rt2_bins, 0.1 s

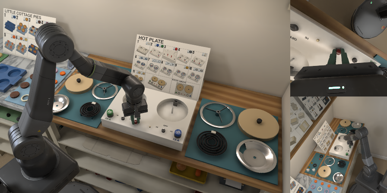R 471 -218 84, 0 0 -100, -80 60 0, 15. Base. Camera -101 -733 1019, 55 44 -71, 62 -79 -1

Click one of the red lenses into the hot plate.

0 128 128 129 128 128 128 186 128 128 128
